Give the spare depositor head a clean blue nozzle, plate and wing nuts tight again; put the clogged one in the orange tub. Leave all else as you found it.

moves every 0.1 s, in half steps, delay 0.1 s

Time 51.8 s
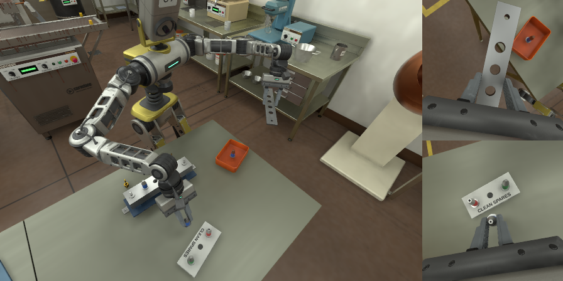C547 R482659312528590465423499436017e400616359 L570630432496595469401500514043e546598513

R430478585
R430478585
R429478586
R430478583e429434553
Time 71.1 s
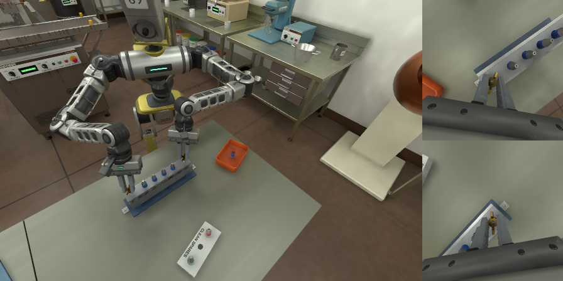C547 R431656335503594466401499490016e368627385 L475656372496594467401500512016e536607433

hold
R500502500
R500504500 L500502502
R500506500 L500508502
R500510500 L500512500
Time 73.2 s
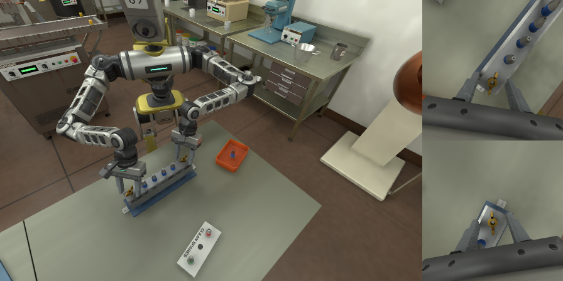C547 R431660335493594466402499518052e373629385 L475660373486594469409500541052e538609436

R486498487500492498500 L519498512500492500500
R473496474500484498500 L536496522500486500500
R466498469500482500500 L541498523500482500500
R467498475500480500500 L539500517500482500500
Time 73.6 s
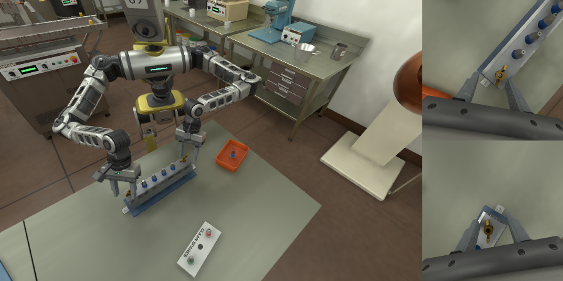C547 R427660331497594466401500510052e370629385 L480660376488594468406500533052e542609439

R466500488500480500500 L535502502500482500500
R468500506500482500500 L530500486500482500500
R470502520500482500500 L522500472501482498500
R482502533500480500500 L511500462501482498500
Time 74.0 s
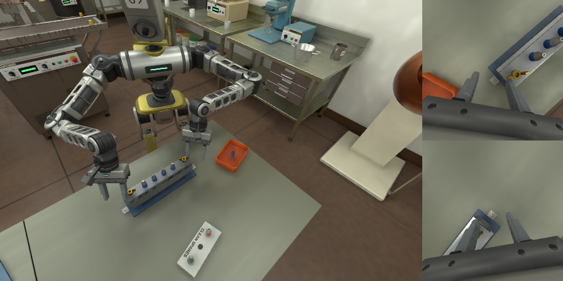C547 R420660330502594466400500496052e362628387 L487660375493594467402500520052e545609442

R493502539500480500500 L494500460500482500500
R506502540502480500500 L485500463498482500500
R518500531502482500500 L475500475498482500500
R528500520500482500500 L470500487500482500500
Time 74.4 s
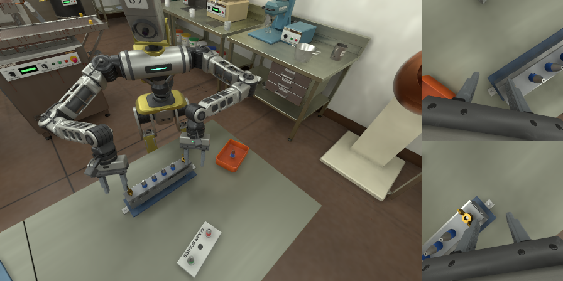C547 R419660338507594467402500481052e355628390 L486660367498594466400500507052e540608437

R536500503500480500500 L468500506500482500500
R538500486500480500500 L466500521498482500500
R536500470500480500500 L472502538500482500500
R529500460500480500500 L483502548500482500500
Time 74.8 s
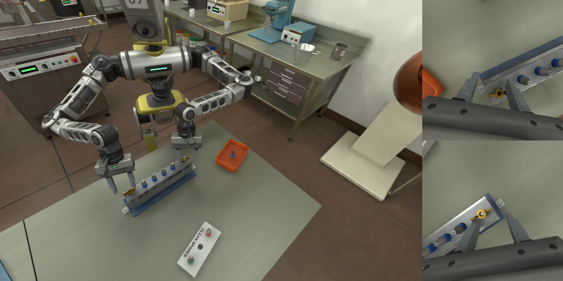C547 R427660338512594468406500466052e358628389 L479660369503594466400500492052e535608433

R515500453500482500500 L496502550500484500500
R503500454500482500500 L510502547502484500500
R492498459498482499500 L521500536502482500500
R480500470498482499500 L529500524500482500500
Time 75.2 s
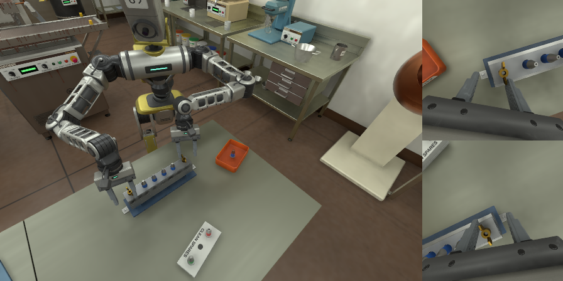C547 R429660328516594471412500453052e364627386 L479660380507594467402500480052e537608434

R469500485500482500500 L532500506500482500500
R463500499500482500500 L535500491502482500500
R465500515500482500500 L529500474500482500500
R470502528500480500500 L520500464500482500500e492492492
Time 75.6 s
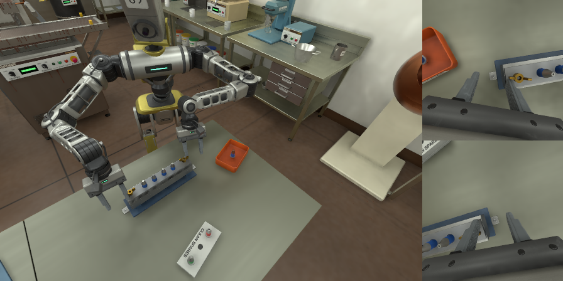C547 R423660326521594473420501441052e361626387 L486660380512594468406500466052e540609437

R482502535500480502500 L509500461500482500500
R495502536500480500500 L493500463500482500500
R512500532500480500500 L479500472500482500500
R524500523500482500500 L469500485500482500500
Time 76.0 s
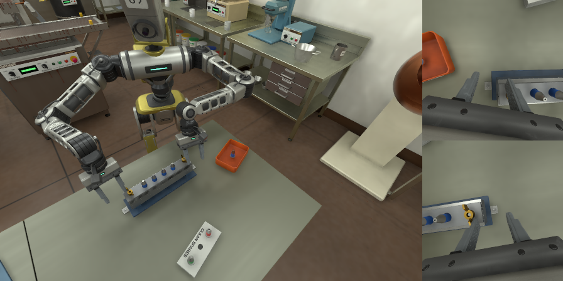C547 R420660333524594476429500429052e353626391 L487660372516594471412500453052e536608434

R538500511502480500500 L463500501498482500500
R545500499502480500500 L459500516498484500500
R546500485500480500500 L462500530500484500500
R542500471500480500500 L469502541500482500500
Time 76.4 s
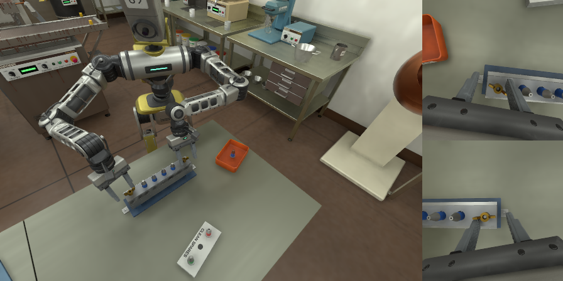C547 R428660335528594480441501420052e357627389 L479660373519594472419500442052e529608429

R532500463500482500500 L482502546500482500500
R517500461500482500500 L497500544500482500500
R499500463498482499500 L511500536502482500500
R486500468498482499500 L522500523502484500500
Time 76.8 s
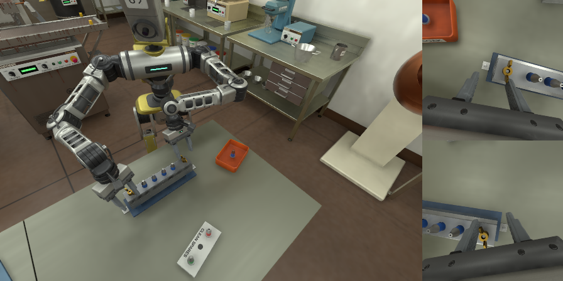C547 R434660327530594485453501412052e367625385 L476660383523594475427499431052e528609428

R472500480500482500500 L533500508500484500500
R463500493500482500500 L540500494500482500500
R460500506500480500500 L536500481500482500500
R461502516500480500500 L530500470500482500500
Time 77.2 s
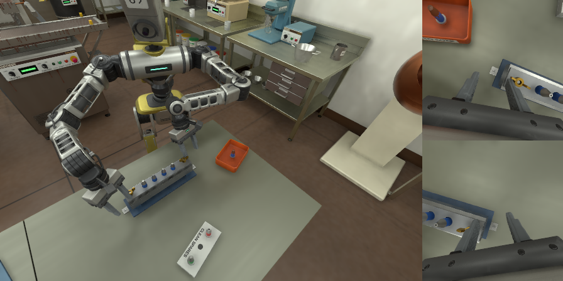C547 R428660323533594489466500406052e367624384 L483660384526594478437500422052e532609431

R474502529500480500500 L514500466500482500500
R490500533500482500500 L498500467500482498500
R506500533500482500500 L483500471500482498500
R522502530500480500500 L470500479500482500500
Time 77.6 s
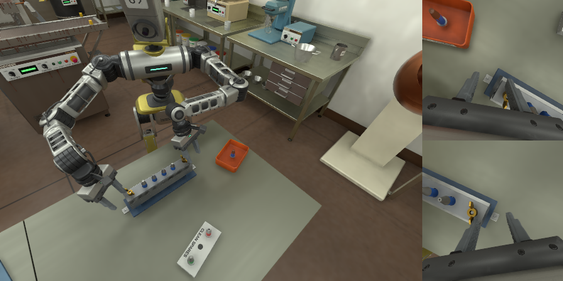C547 R424660329534594493480500402052e360624387 L485660377529594483448500414052e529609429

R538502521500480502500 L457500492500482500500
R548500513502480501500 L452502506500482500500e460490481
R551500500500480500500 L453502520498484500500e469478485
R547500488500482498500 L459500527498484500500e474476488
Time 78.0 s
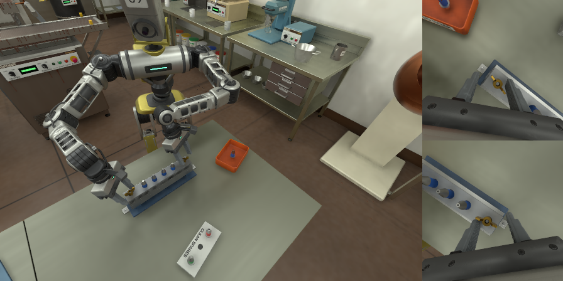C547 R432660333534594499496501400052e364624386 L476660376531594487461500408052e520609424

R527500491500490500500 L478500520500490500500e486484493
R509498496
L500500502
L500500500
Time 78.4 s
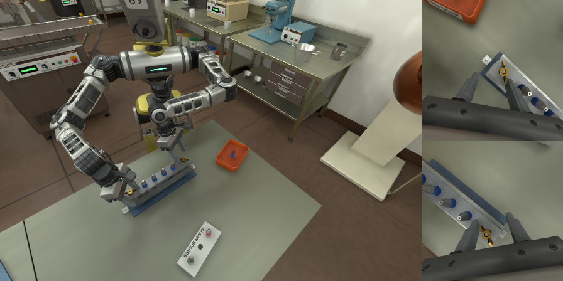C547 R437660332534594501502500400052e371624383 L472660379532594488466500406052e517605422

hold
R500500498 L500500502
R504500484 L500500516
R509500471500502500500 L501500531
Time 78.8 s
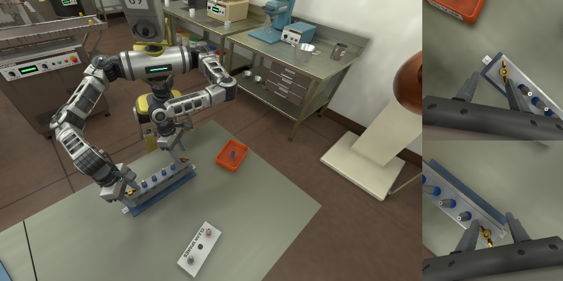C547 R437660331534594501502500400052e371624383 L472660380532594488466500406052e517605422

R498500466500504500500e520494497 L514500532e523474511
R483500465e514490497 L527500526
R467500473500502500500 L540500513502502500500
R457500486500502500500 L545500499
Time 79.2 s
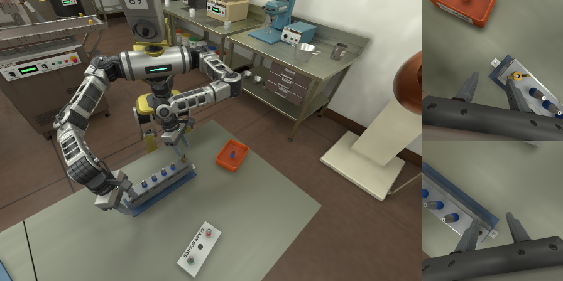C547 R435660324534594501500501400052e376622382 L476660386532594488466500406052e522601425

R451502502498504500500 L543502481
R454502515 L536500470
R467502527500502500500 L520500464500500500500
R483500533 L505500462
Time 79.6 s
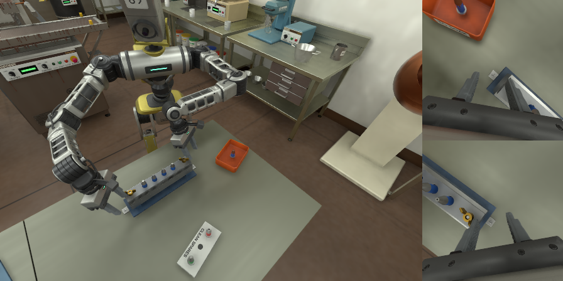C547 R426660325534594499498500400052e368622384 L485661382532594489465500406052e527601427

R503500536502502500500 L486500467500502500500
R521500534502502500500 L469500477
R534500522500502502500 L458500490
R544500510500502500500 L453500503498502500500
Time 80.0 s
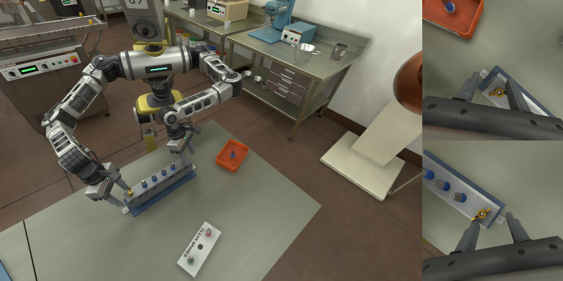C547 R427661333534594499496500400052e362624386 L481660376532594489464501407052e522602425

R548500494500502500500 L455502519
R543500481500504500500 L465502531
R528500470 L482500537
R512500466500502500500 L499500537
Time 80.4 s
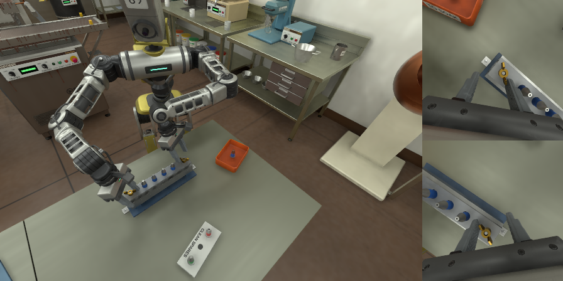C547 R437661331534594498494501400052e369624384 L473661380532594487464500407052e517602423

R491500465500502500500 L518500531500502500500
R476498469500504500500 L532500523
R460500479 L541500508
R452502491498504500500 L546500493502500500500
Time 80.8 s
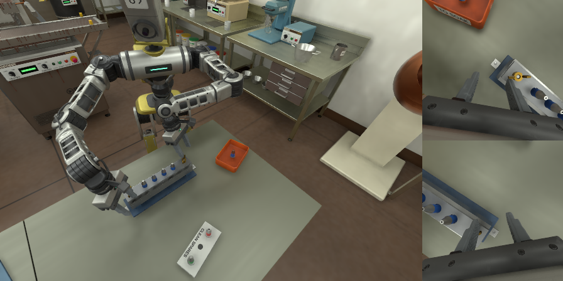C547 R434660324534594498492501400052e374622382 L477661386531594487462500407052e523602425

R452502506 L542500477
R458502521500502500500 L533500467500500498500
R475500533 L518500463
R491500537500502500500 L501498463500502500500
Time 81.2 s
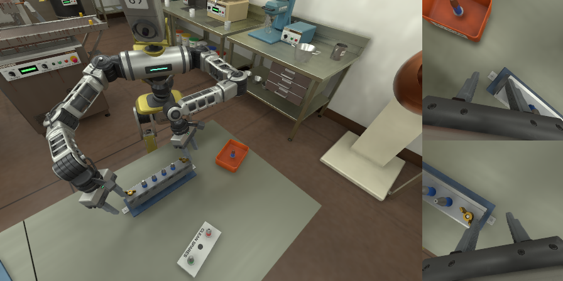C547 R425661326534594497489500401052e366623385 L485661381532594487462500407052e527602428

R509500535500504500500 L482500469
R524500529 L466500480
R537500518502502500500 L457500494
R547500505 L454500507500502500500
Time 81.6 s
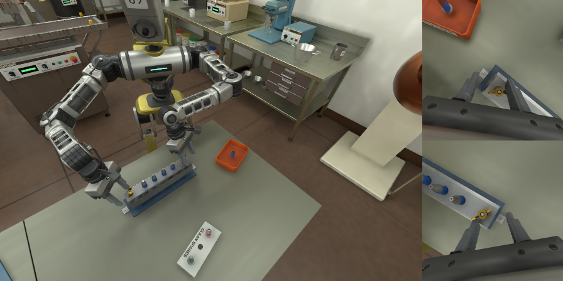C547 R427661333534594495487500401052e360625387 L481660375532594487462501408052e522602425

R547500488500502500500 L458502523
R537500483 L468502529
R512500497500502500500 L489500507
R489500515 L504500483
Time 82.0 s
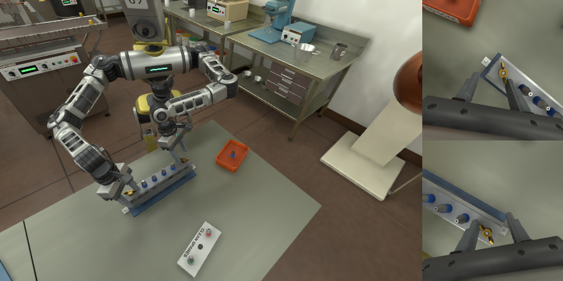C547 R436661331533594496486500401052e368624384 L473661379532594487460500408052e518602423

R479502522 L512502474
R480502519 L515502476
R487500514 L514502482
R494500508 L508500490
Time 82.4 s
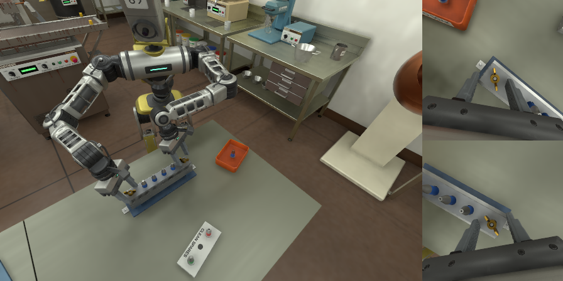C547 R432661335534594495485500401052e363625386 L475661374532594487461501408052e517602423

L503500495
hold
L500500500
R500500500500500500460 L500500500498500500460
R500500500500500500460 L500500500498500500460
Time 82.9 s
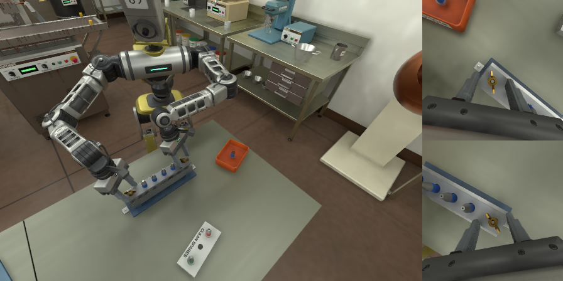C547 R432661336534594495485500401052e362625386 L476661373532594487461501408052e517602423

R500500500500500500472 L500500500500500500469
hold
hold
hold
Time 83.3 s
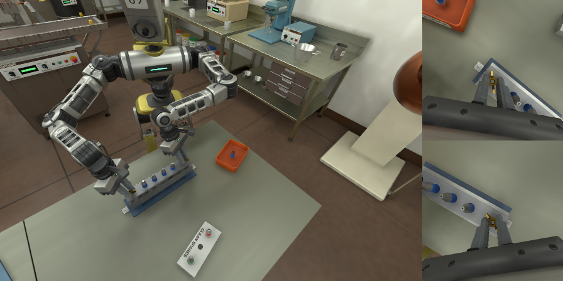C547 R432661336534594495485500401015e362625386 L476661373531594486461500408015e517602423

R500500502500502500500 L500500500500504500500
R500500500500516500500 L500500500500516500500
R500500500500532500500 L500500500500530500500
R500500500500538500500 L500500498500538500500
R500500500500538500500 L500500498500538500500
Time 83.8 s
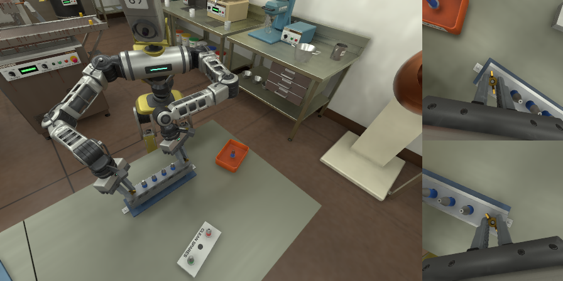C547 R432661336533594491473500404015e361626387 L476661373530594483450500414015e519602423

R500500500500538500500 L500500498500538500500
R500500500500538500500 L500500498500538500500
R500500500500538500500 L500500498500538500500
R500500500500538500500 L500500498500540500500
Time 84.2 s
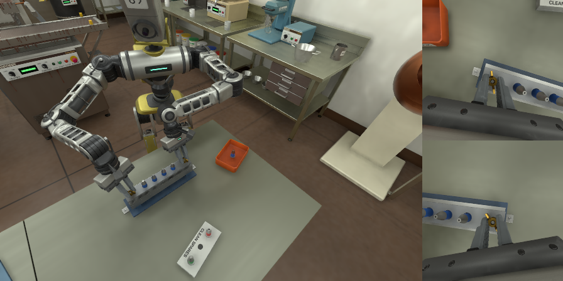C547 R432661335529594482447500415015e360626388 L476661373523594475427500432015e523601426

R500500500500538500500 L500500498500540500500
R500500500500540500500 L500500498500538500500
R500500500500540500500 L498500499500538500500
R500500500500540500500 L498500500500540500500
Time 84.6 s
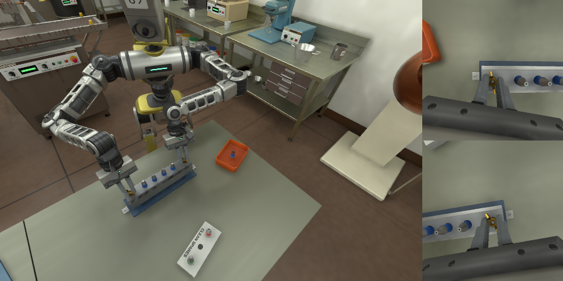C547 R431661335523594475425500434015e360627387 L476661373515594470410500455015e528601428

R500500500502540500500 L498500500500542500500
R500500500502542500500 L498500500500542500500
R498500500500542500500 L498500500500542500500
R499500502500542500500e520510497 L498500500500542500500
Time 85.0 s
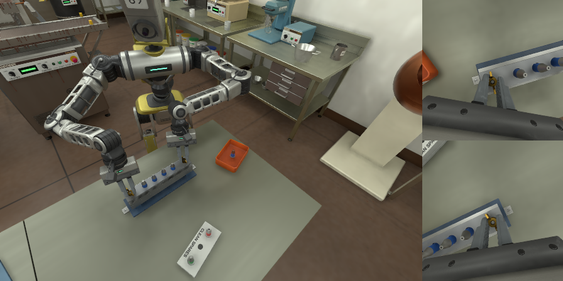C547 R431661335515594470410500457016e363627387 L476661373506594466402500482015e532602431

R499500502500544500500 L498500500500544500500
R500500502502542500500 L498500500500542500500
R500500502502530500500 L498500500500528500500e508496506
hold
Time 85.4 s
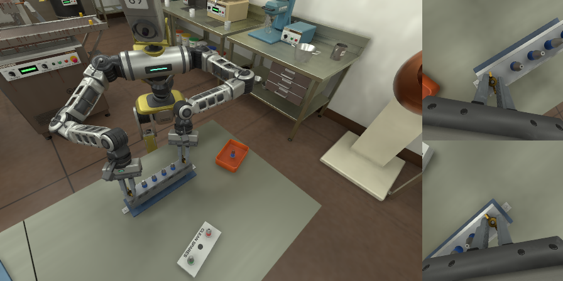C547 R431661335506594467402500483016e366629386 L475661373497594466400500509016e536602433

hold
R500500502500508500528 L498500500500508500528
hold
hold
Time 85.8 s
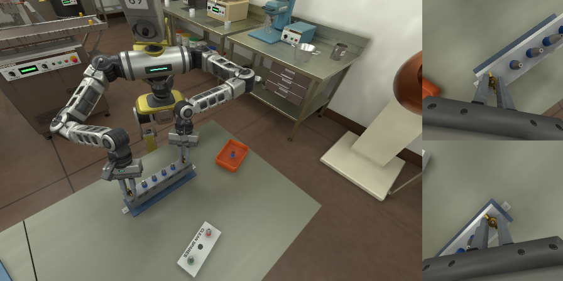C547 R431661335505594467401501487031e367629386 L475661373496594466401501513018e536601433

hold
R500498500 L502498500
R500488500 L502490500
R498478500 L500478502
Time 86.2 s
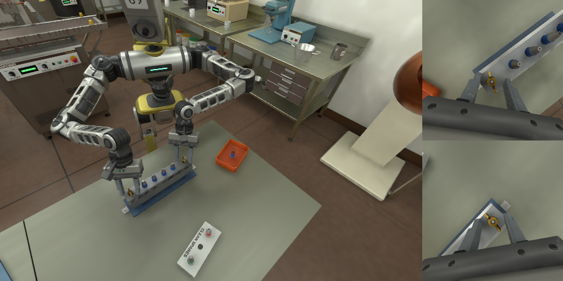C547 R431661335504594466401500489044e367629386 L475661373495594466401501515044e536602433

R494462501500498500500 L498462507500498500500
R487448505500494500500 L498448515500496500500
R472440513500486500500 L493442531500492500500
R457442519500480500536 L491442546500486500536
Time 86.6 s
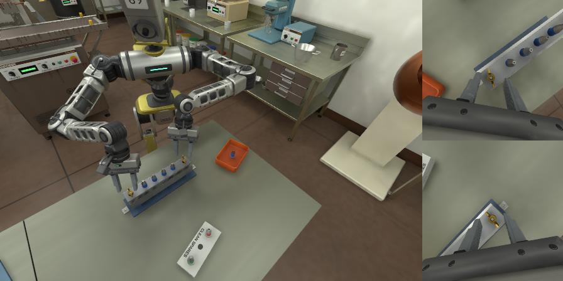C547 R430653336505594466401500487044e367626385 L475653374496594466401501514044e536598434

R450450521500476500500 L489450554500484500500
R450462523500476500500 L487460555500484500500
R461474518500482500500 L490474542500488500500
R474484511502488501500 L494484526500492500500
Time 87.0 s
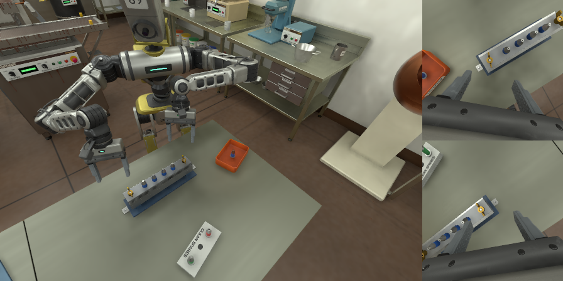C547 R420642341510594467404500471080e356621388 L473642386499594465400501503080e538591436

R489494505 L499494513
R498498500500500500500
R500500500
hold
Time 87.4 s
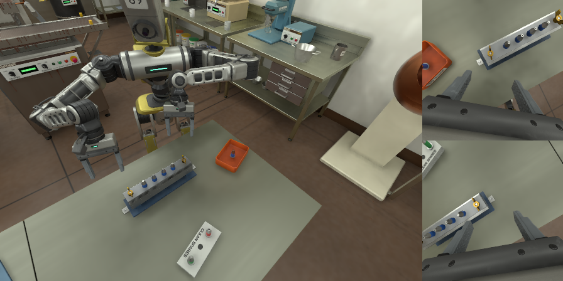C547 R416640342512594468406500466080e353620389 L472640389501594465400501499080e538589437

hold
hold
hold
hold
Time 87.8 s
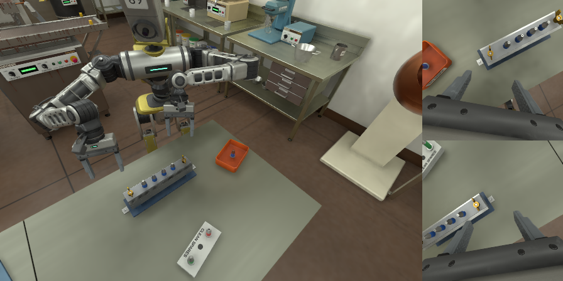C547 R416640342512594468406500466080e352620389 L472640389501594465400501500080e538589437

hold
hold
hold
hold
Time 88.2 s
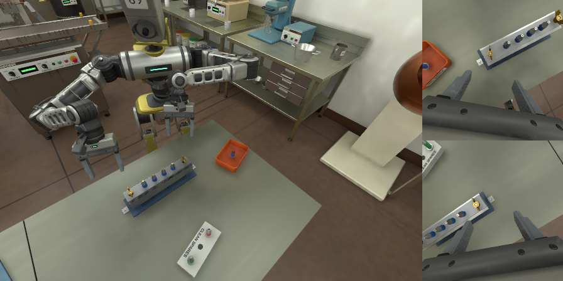C547 R416640342512594468406500466080e352620389 L472640389501594465400501500080e538589437

done
